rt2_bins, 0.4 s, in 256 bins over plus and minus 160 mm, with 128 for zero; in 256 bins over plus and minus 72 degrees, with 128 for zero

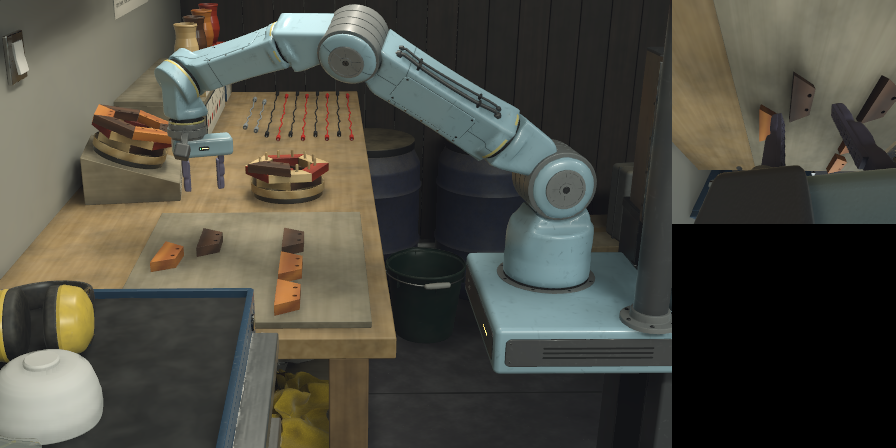R 688 -108 121, -1 0 -100, -96 -27 1, 48. Camera 429 1436 603, 0 -94 -34, -100 0 0

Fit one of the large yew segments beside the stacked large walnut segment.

0 155 181 113 128 128 100 86
